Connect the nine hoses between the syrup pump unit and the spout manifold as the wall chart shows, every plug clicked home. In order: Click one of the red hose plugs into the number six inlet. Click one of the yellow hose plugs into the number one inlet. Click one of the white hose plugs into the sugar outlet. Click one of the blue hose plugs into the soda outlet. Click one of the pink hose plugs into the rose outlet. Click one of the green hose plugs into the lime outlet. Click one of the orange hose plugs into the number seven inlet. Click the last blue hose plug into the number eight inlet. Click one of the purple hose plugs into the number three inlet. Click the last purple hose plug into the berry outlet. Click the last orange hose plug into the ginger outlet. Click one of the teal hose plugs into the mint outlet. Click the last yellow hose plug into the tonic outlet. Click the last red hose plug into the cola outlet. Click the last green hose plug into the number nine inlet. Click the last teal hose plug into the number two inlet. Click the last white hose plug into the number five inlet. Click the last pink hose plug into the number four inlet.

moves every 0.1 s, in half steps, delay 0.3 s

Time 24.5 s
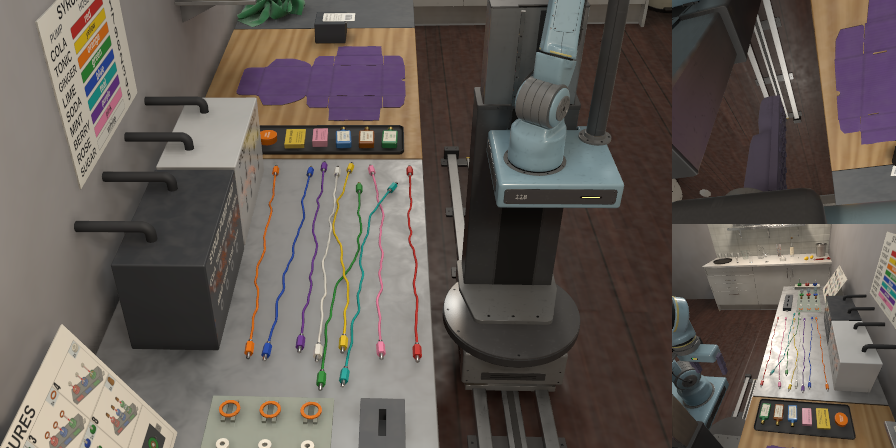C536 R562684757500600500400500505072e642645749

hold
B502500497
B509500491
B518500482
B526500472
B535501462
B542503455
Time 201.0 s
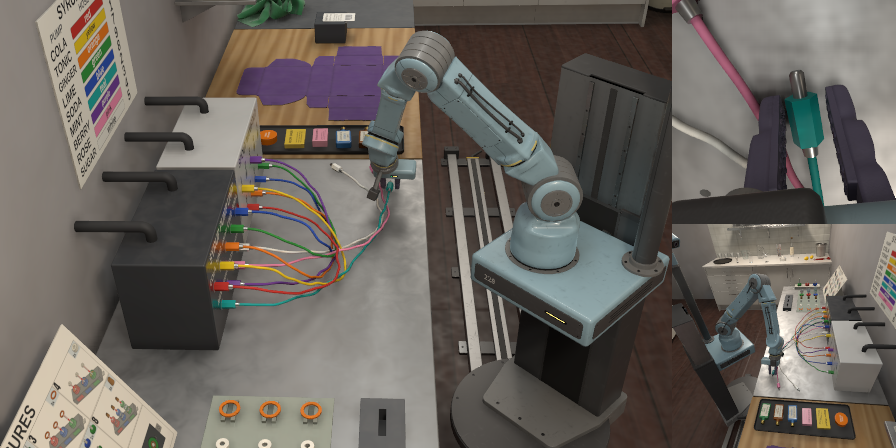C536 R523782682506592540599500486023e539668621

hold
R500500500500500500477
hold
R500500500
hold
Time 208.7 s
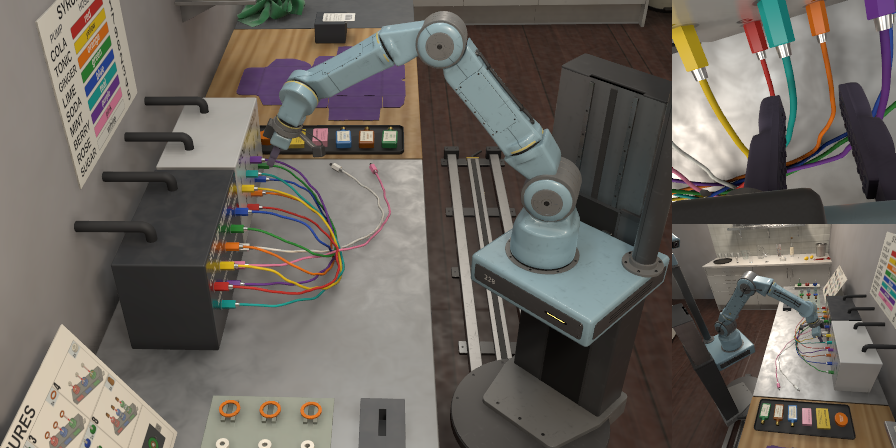C536 R458742650458591507516500599030e553659636

R564538582500532500500
R562540584502534499500
R561542582502534499500
R557546577500532500500
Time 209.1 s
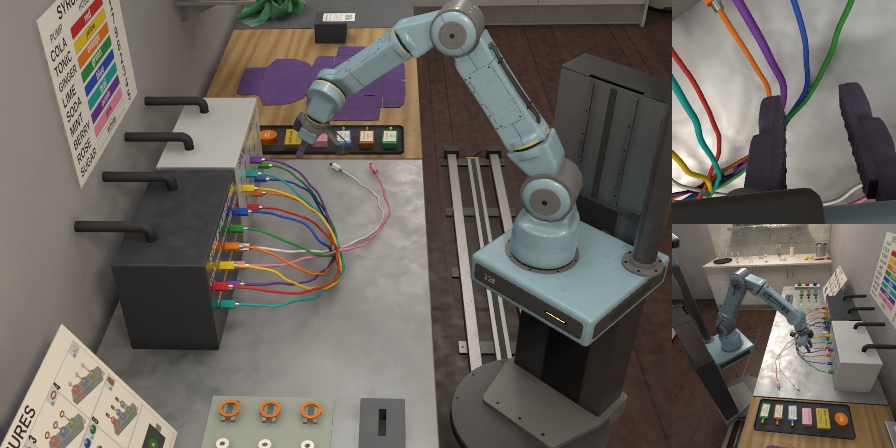C536 R475749669462591518542500591030e558657639

R555548574500530500500
R549556563500528500500
R539558551500524500500
R526554533502516499500
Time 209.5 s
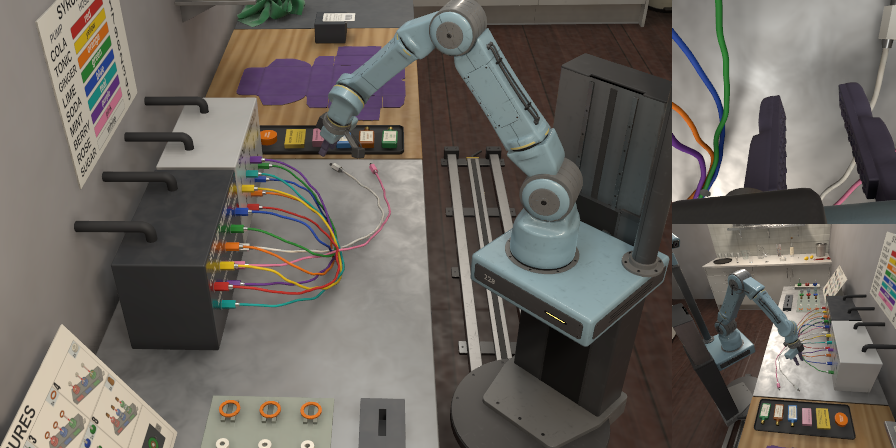C536 R486758684466591525561500579030e557658642

R512542519
R505526506
hold
hold
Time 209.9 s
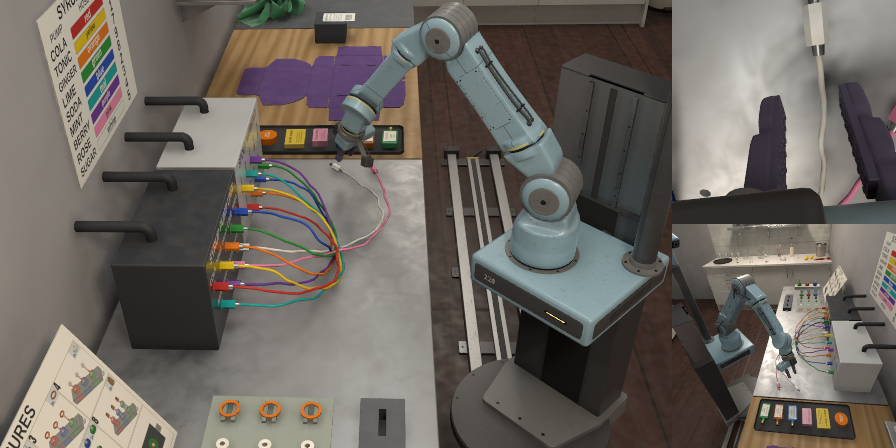C536 R493769694471591530572500570030e552663646

hold
hold
R493510511500502500492
R486520524499504498500
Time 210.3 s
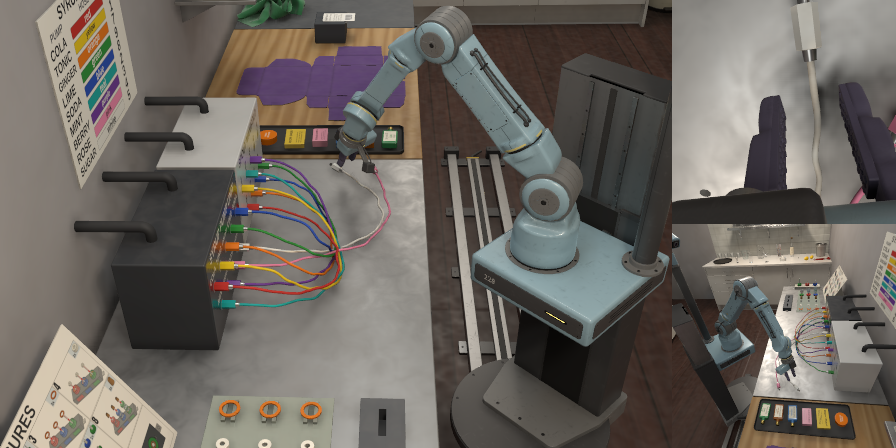C536 R494771694471591531572500570030e551664646

R483528531497504500500
R485528529498504501500
R487526523
R489526516
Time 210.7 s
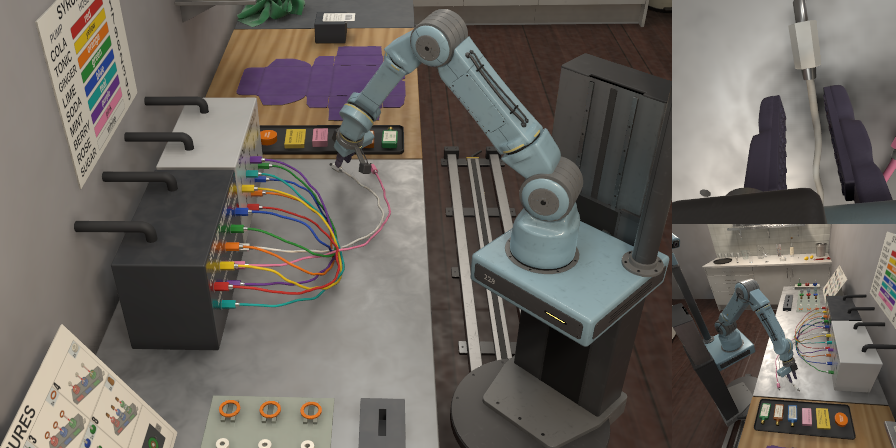C536 R491776699472591530574500568022e548668650

R495524509
R496518505
R497510502
hold
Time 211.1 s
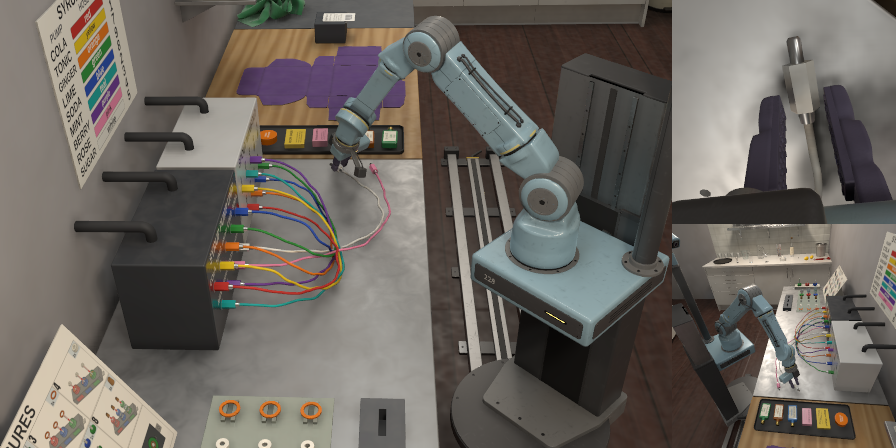C536 R489781702472591531574500567022e545673653

hold
R500500497500500500478
hold
R500500500
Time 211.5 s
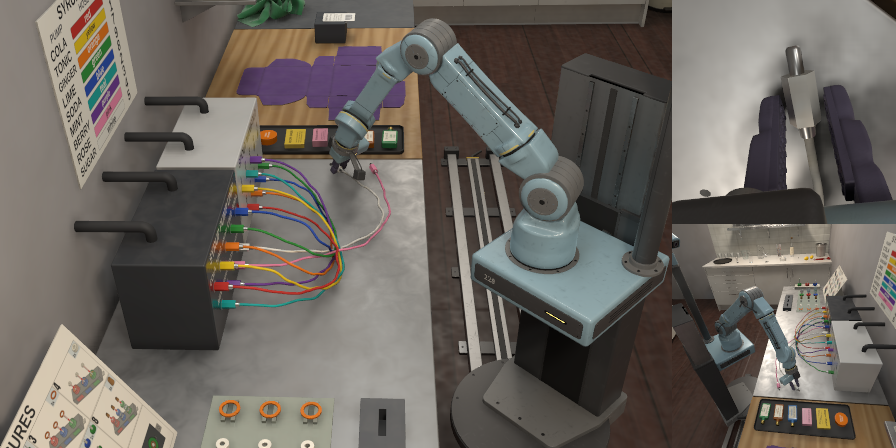C536 R489782703472591531574500567022e544674654

hold
hold
hold
R500476500
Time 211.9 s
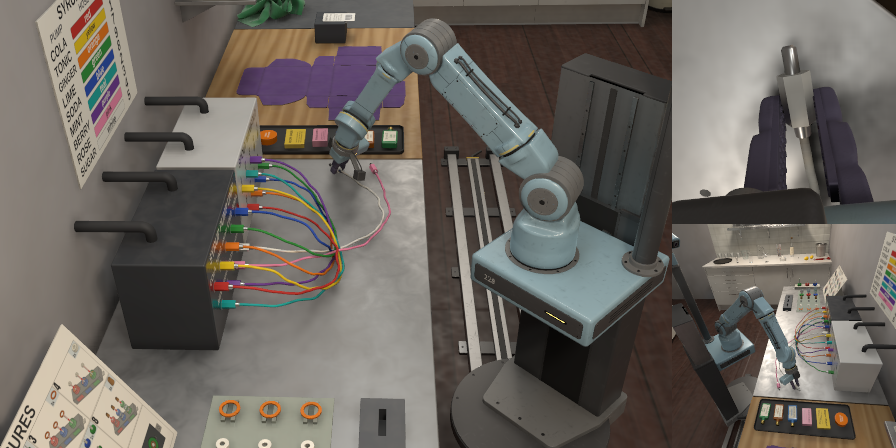C536 R489782703472591531574500567016e544673654

R499452498500494500500
R496436495500482500500
R492432493500472500500
R483430488500466500500
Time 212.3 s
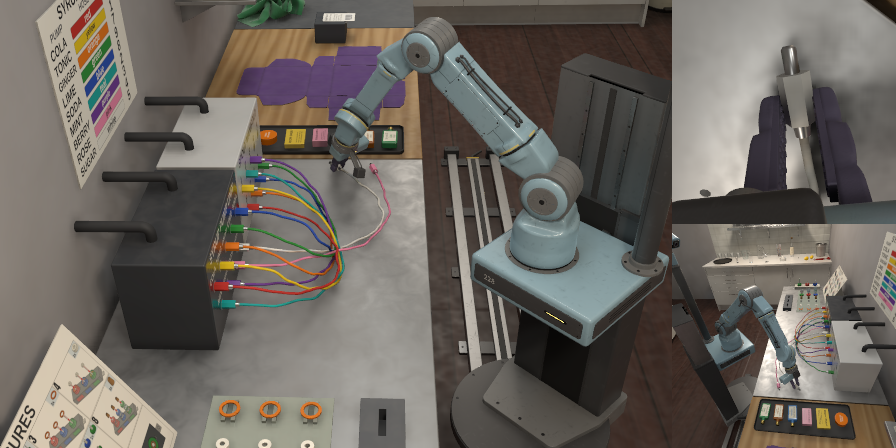C536 R488775702471591530572500570016e547671653

R473434481500464500500
R462444477500464500500
R454450473500464500500
R448458469500464500500
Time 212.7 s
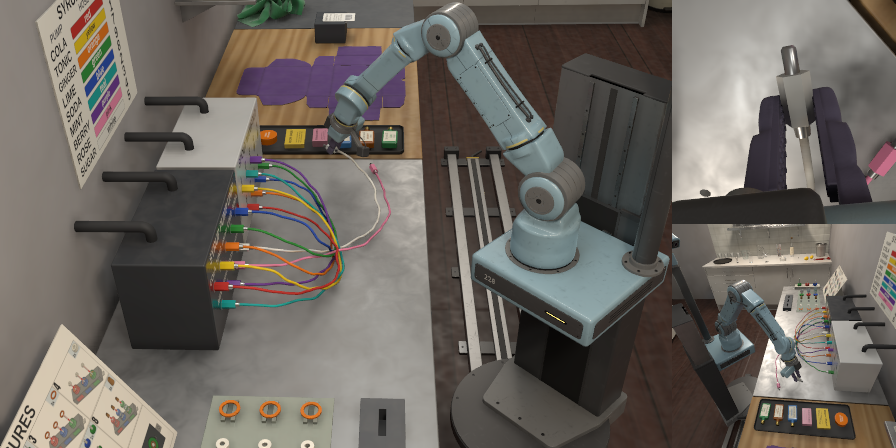C536 R485762700465591523555500584016e557664656

R444466467500462500500
R440472471498462501500
R436478473498464501500
R434490480500468500500e474538528
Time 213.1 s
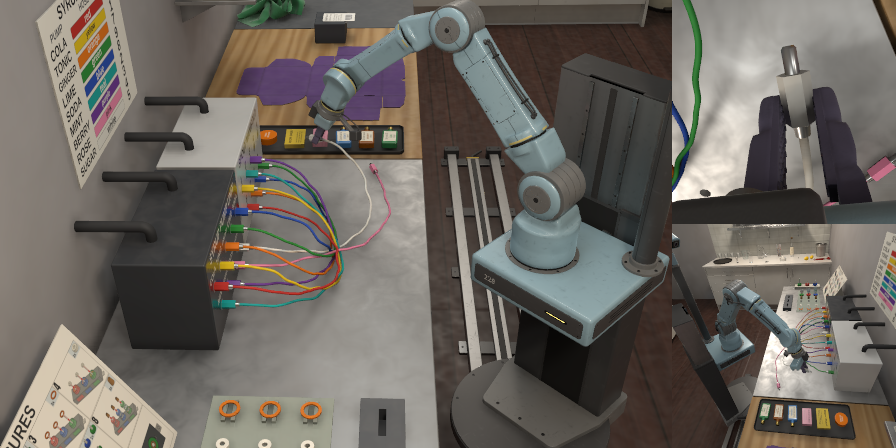C536 R474753693460591513530499595016e559665660

R436500486500476500500
R448506495498486501500
R462506497
R480504497
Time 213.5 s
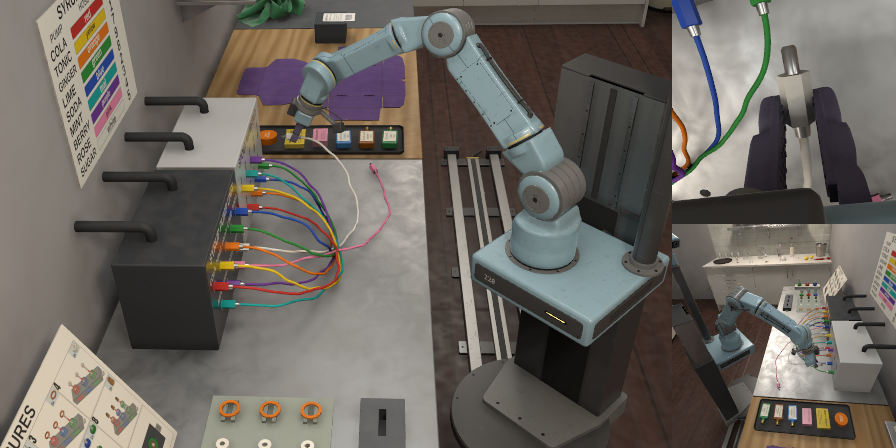C536 R459750689459591502505500600016e554672665

R492502499501500502500
hold
hold
R493498511
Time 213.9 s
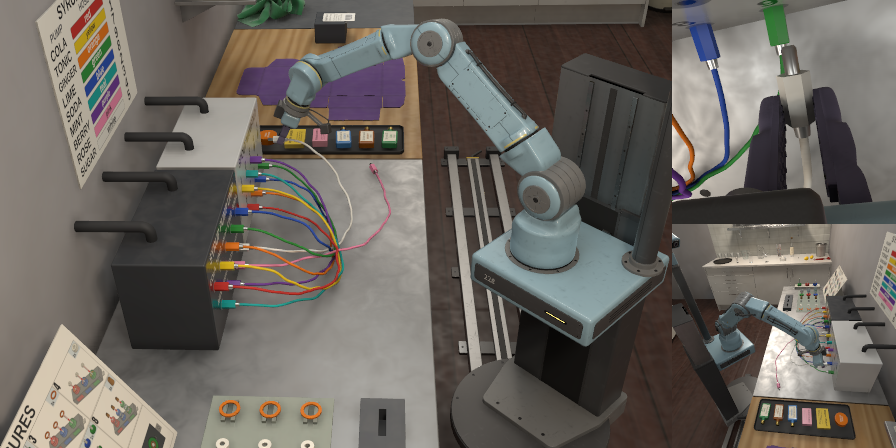C536 R455751688458591502504500600016e550676666

R484496522500498497500
R478496524
R477496520500498500500
R480498513500498500500
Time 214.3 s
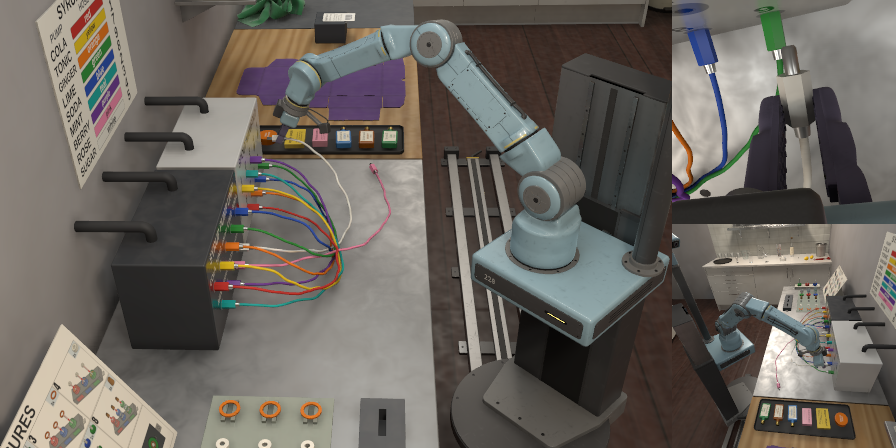C536 R453751691458591502504500600016e548678667

R479500506
R480500500
R481498502
R482500503
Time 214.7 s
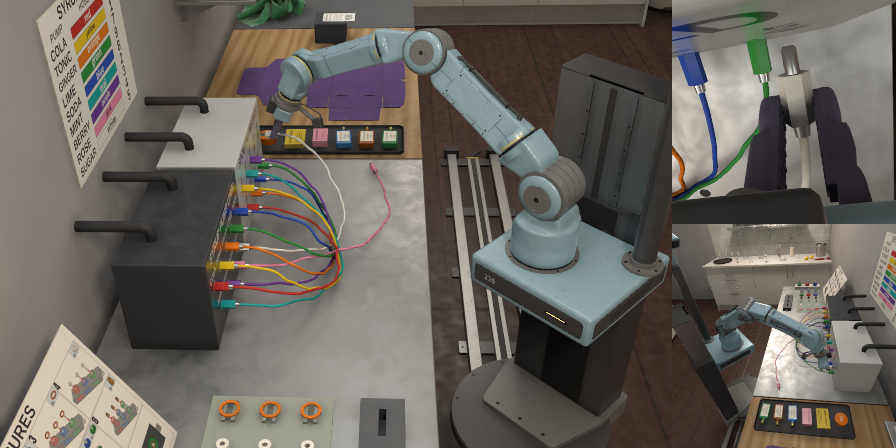C536 R449750694459591501502500600016e545683668

R480500500
R477500500
R474500500
hold
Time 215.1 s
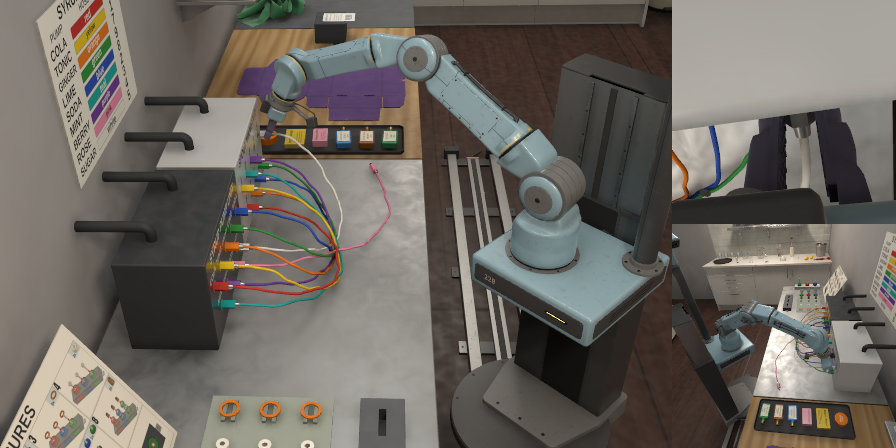C536 R446750694460591501503500600016e542686667

R487500500
R493500501
R500500500
R502500499
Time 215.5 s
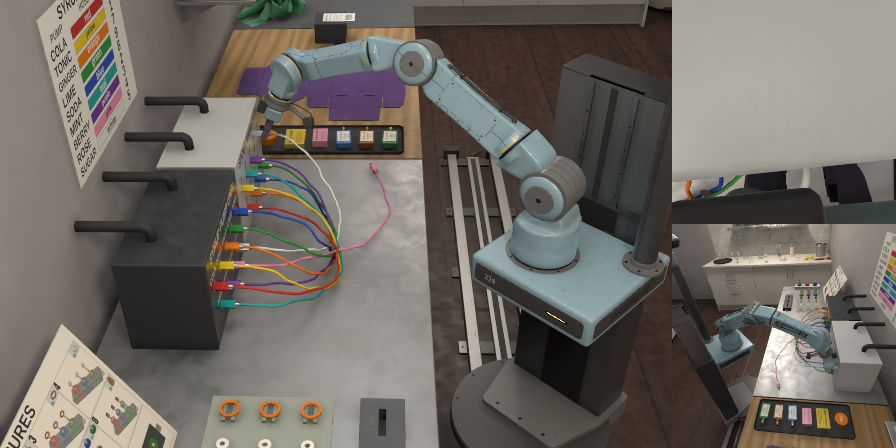C536 R444750694460592501503500600016e540688667

hold
hold
R502500499500500500514
hold
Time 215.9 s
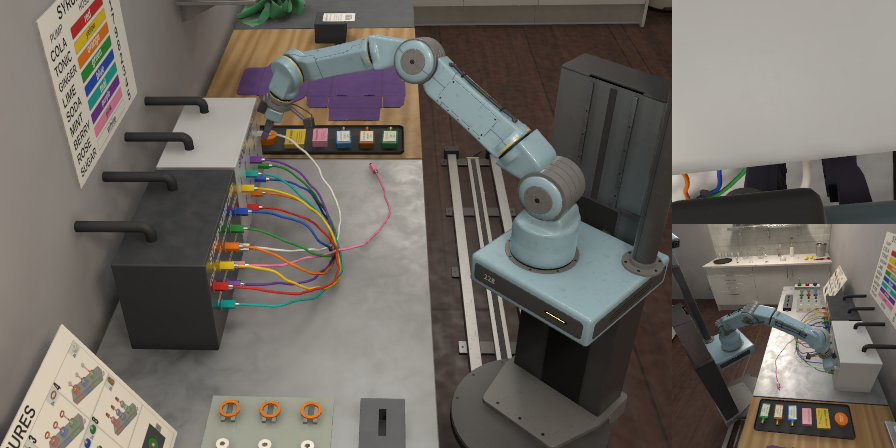C536 R444750694459591501503500600016e541687667

hold
hold
R502498499
R509484495
R521468494
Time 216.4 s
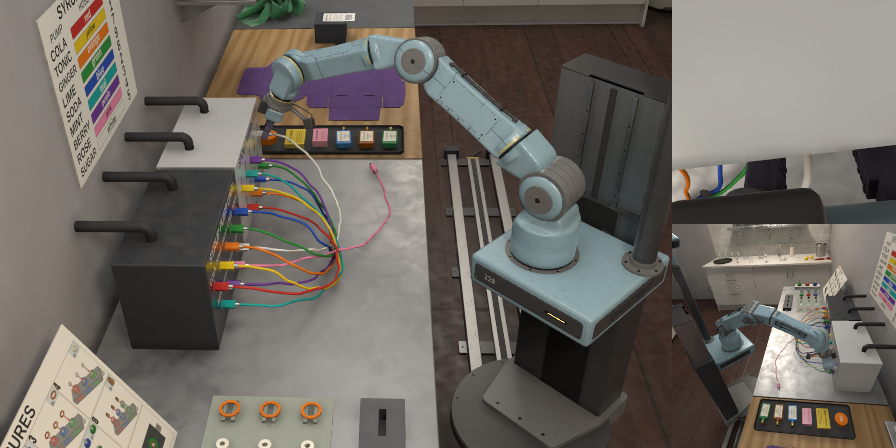C536 R445750694459591501503500600030e541687667

R543460497500510500500
R561464501500520500500
R571478501500530500500
R571494501500536500500
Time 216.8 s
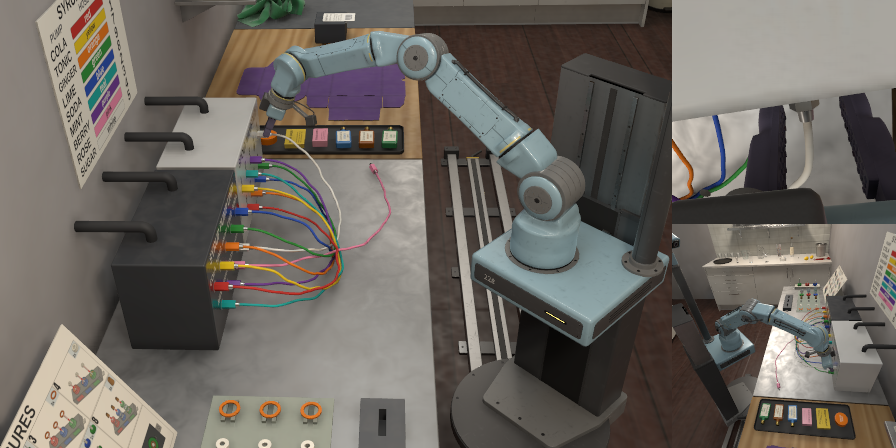C536 R448746693459591502504500600030e546680665

R570510499500538500500
R569518497500540500500
R566526497499540498500
R564528498499538498500
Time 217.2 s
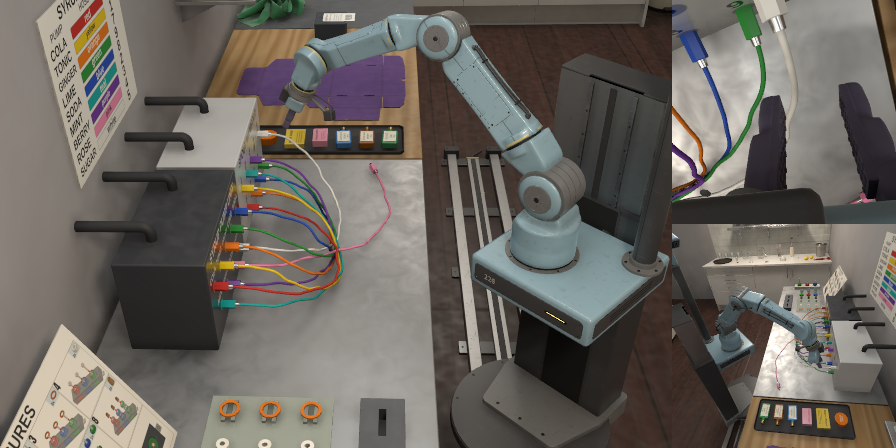C536 R463742693460591511527500596030e556666659

R564530498500538500500
R566530497500540500500
R563530497502538499500
R566532500502538499500
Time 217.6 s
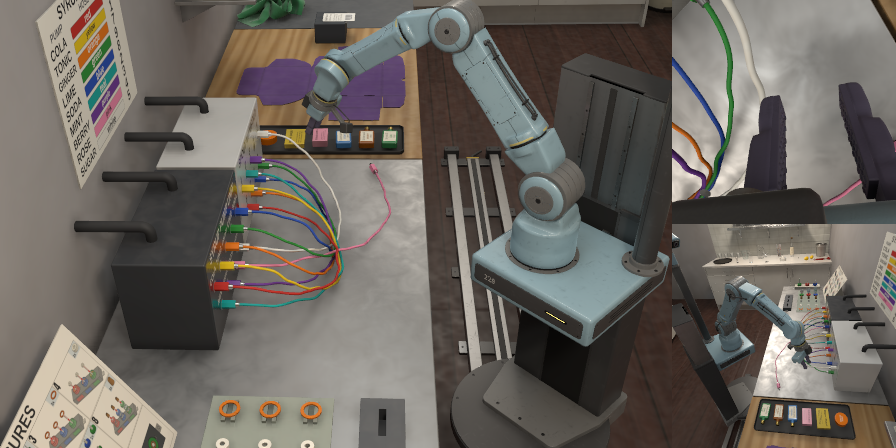C536 R477748693465591522554500584030e559660650

R564532498500540500500
R564532498500540500500
R563534500500538500500
R564536498502538499500e484504469
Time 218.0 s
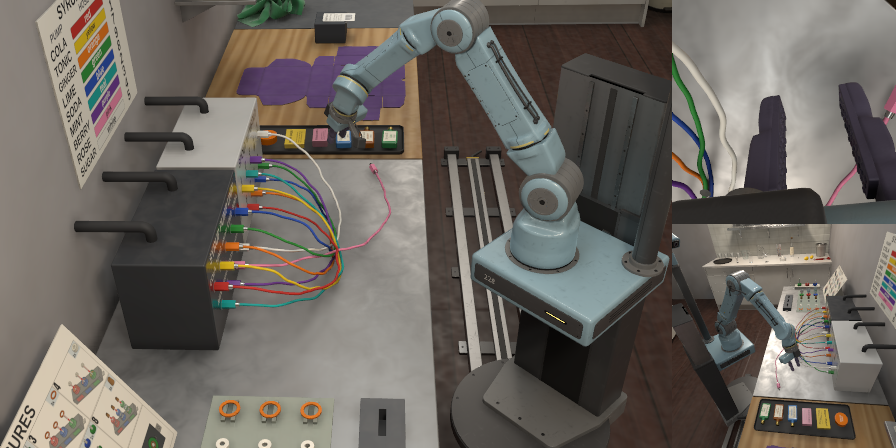C536 R492755692472591532576500565030e558657641

R557540499502536499500e478510472
R552542498500534500500e470514475
R540544499499522498500e471518485
R526540500499512498500e474518495
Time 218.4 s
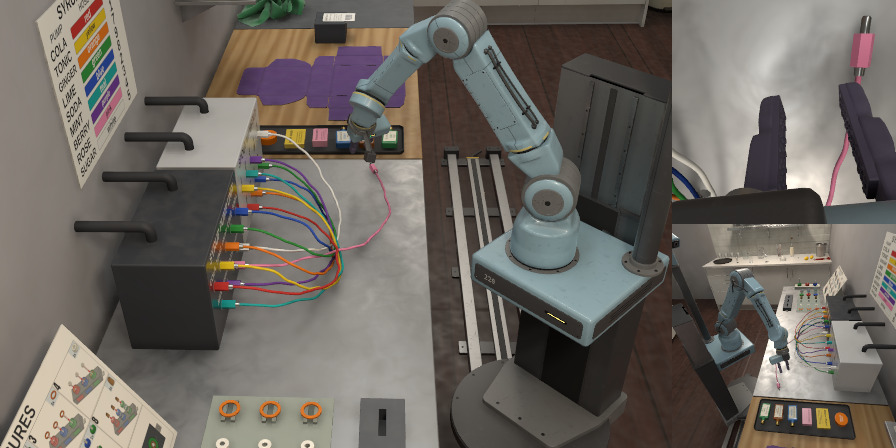C536 R505762692483591539591500541030e555657634

R513526500e484512499
Re494504499
hold
hold
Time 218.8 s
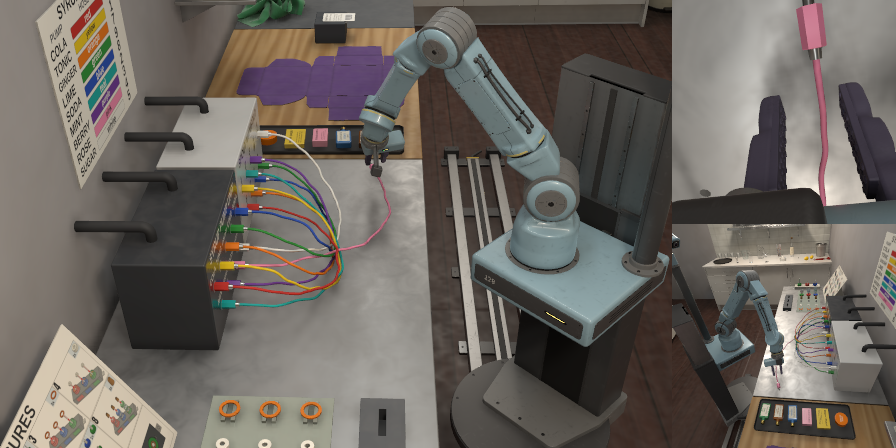C536 R513771692489591540596500527030e550661632

R498512514500500500492
R499522528
R500528536
R500526533
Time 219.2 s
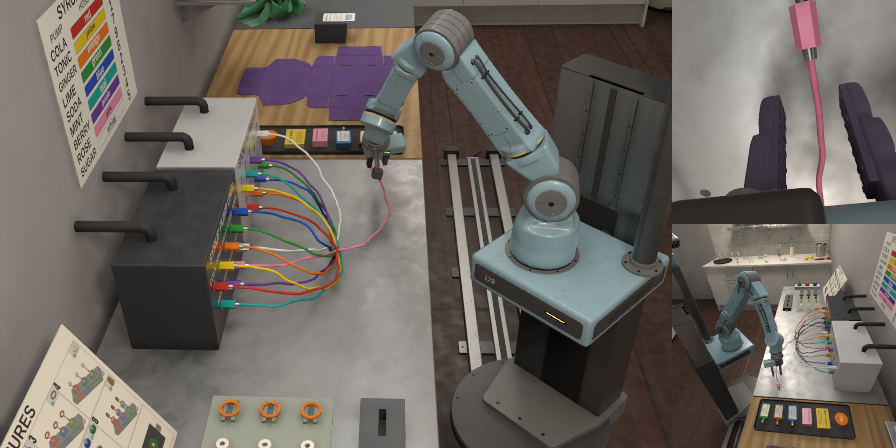C536 R513771692489591540596500527030e549661633

R498528524
R498526517
R499522511
R499518508
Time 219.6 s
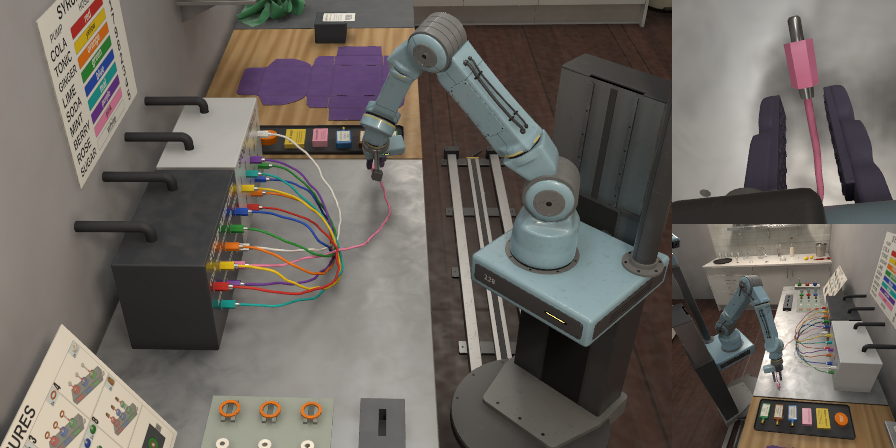C536 R513777699489591540596500527022e546666639

R498512504
hold
R500500500500498500478
hold
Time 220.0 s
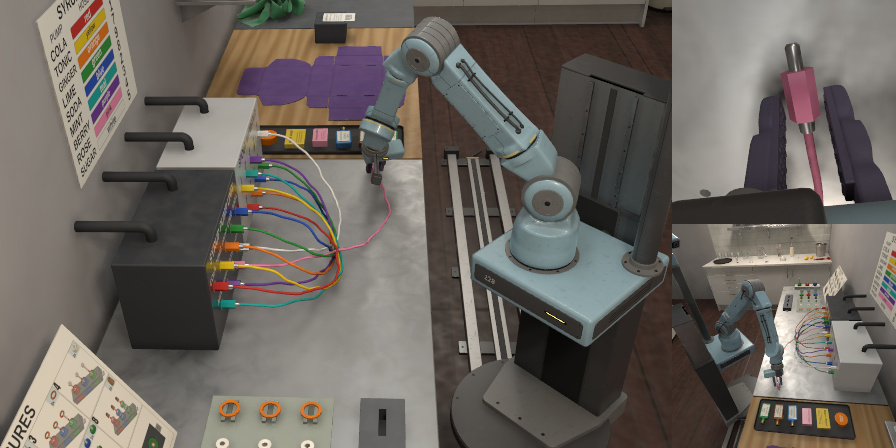C536 R513782701489591540596500527022e543669642

hold
hold
hold
hold
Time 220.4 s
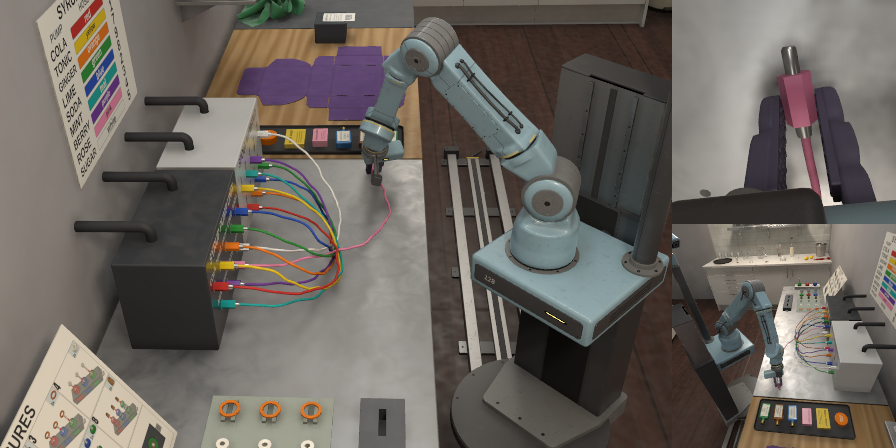C536 R513782701488591540596500528017e544669642

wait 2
R500476500500498500500
R499452498500494500500
R494434495500484500500
R485432491500472500500
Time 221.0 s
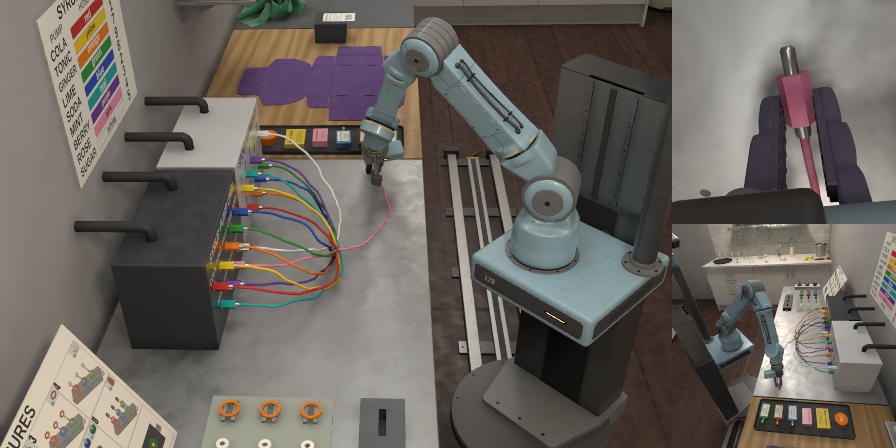C536 R513782701488591540596500528016e545667642

R474434482500464500500
R464440477500462500500
R451452469500462500500e543478517
R446460466500462500500
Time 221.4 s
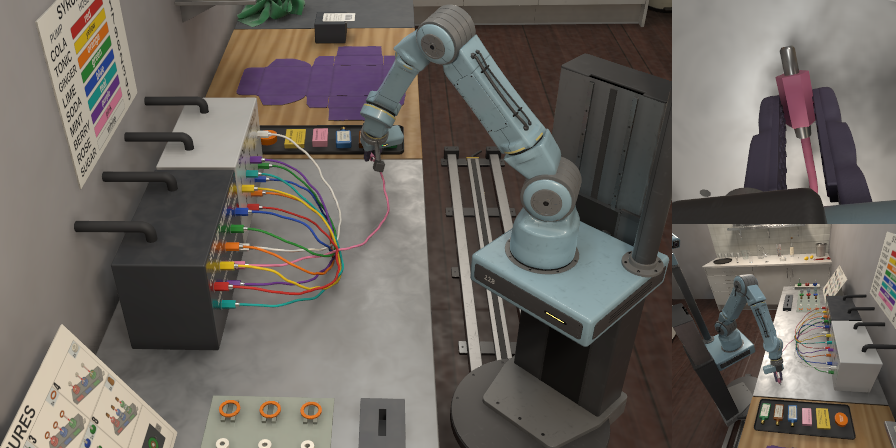C536 R510768700482591538591500542016e557658642

R441468462500462500500
R439476461498462501500
R438480462498462501500
R438480462500462500500
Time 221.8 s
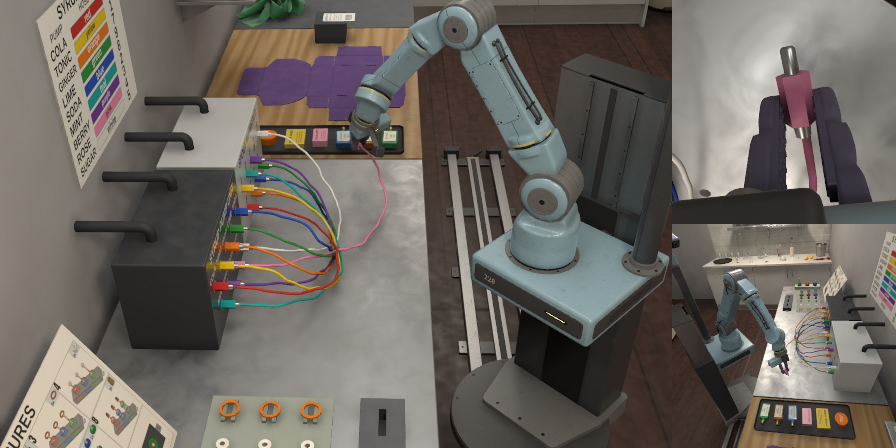C536 R500758693472591532575499566016e563655645

R437478460500462500500
R438478462500464500500
R437480465498464501500
R435484465498462501500
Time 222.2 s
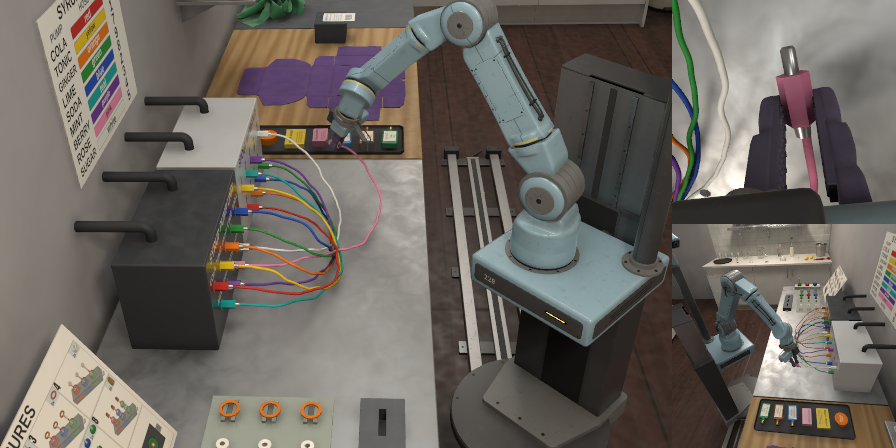C536 R486753684465591523553499585016e563657649

R436488469500462500500
R432494471501462502500
R433504479500468503500
R436510486498474501500
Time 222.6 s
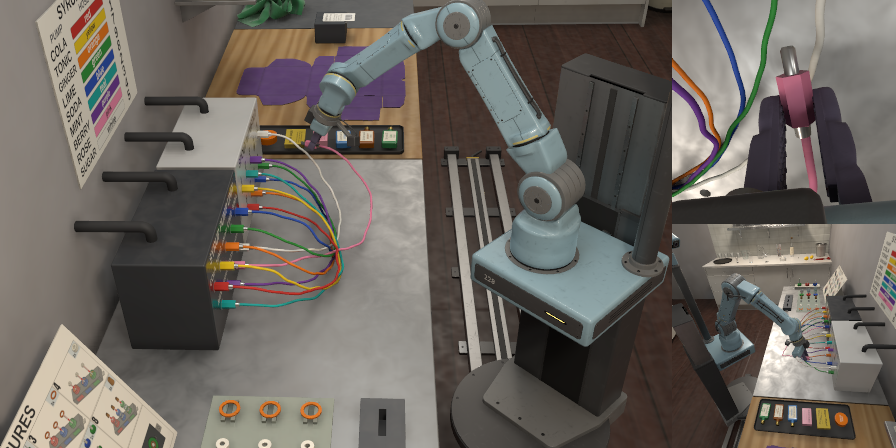C536 R470749676460591510524500597016e560661654

R445514492500484500500
R462512497
R482508499
hold
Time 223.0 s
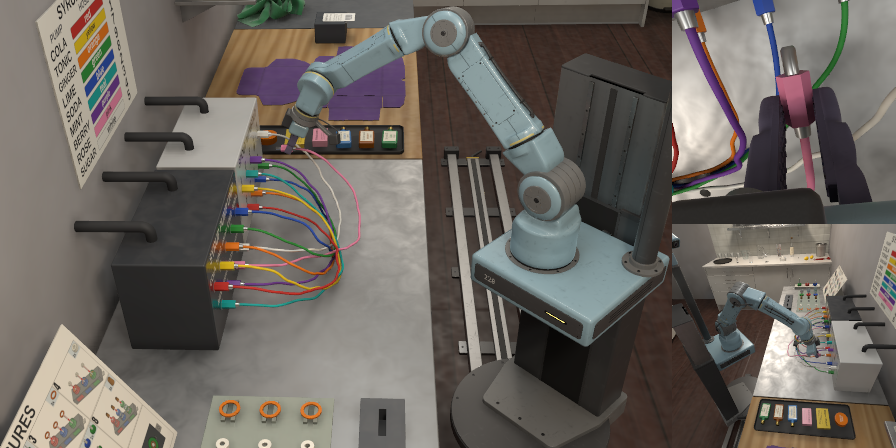C536 R458750673458591502505500600016e552670659

hold
hold
R491496512
R483496521
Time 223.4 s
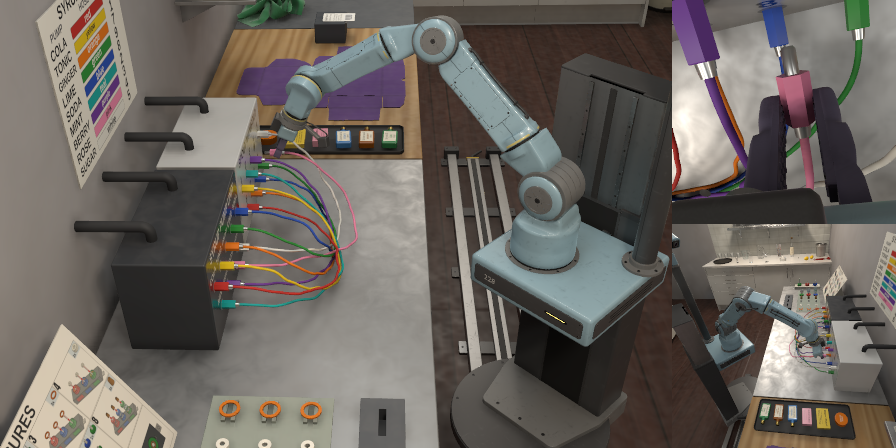C536 R454751672458591502504500600016e550672659

R478496524499498498500
R477496520
R478498514
R479498506
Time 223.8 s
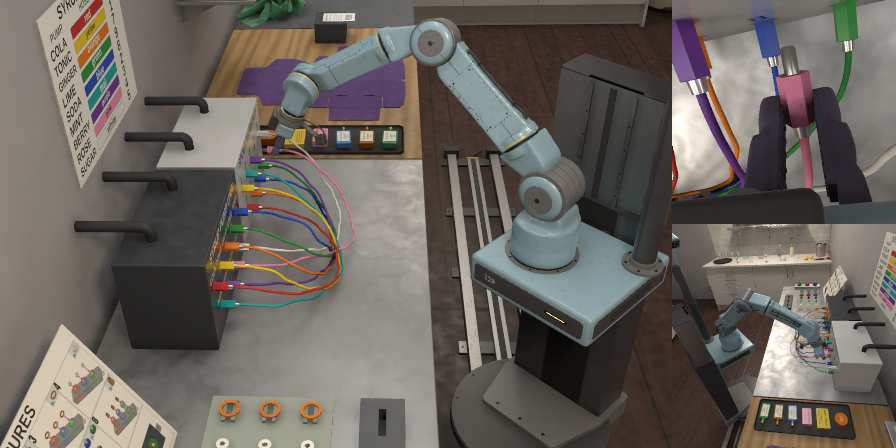C536 R451751676458591502504500600016e548675661

R481500502
R483500501
R483500501
R477500500
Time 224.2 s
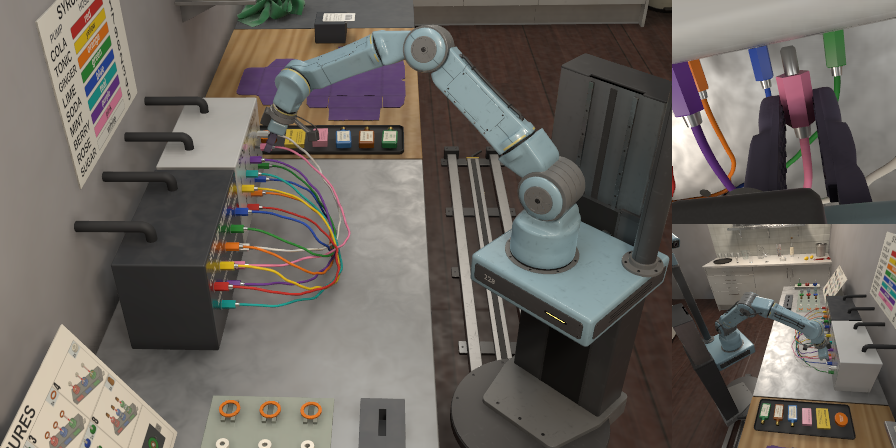C536 R447750678458591501504500600016e544679662

R477502500
R477502500501500502500
R477502500
hold
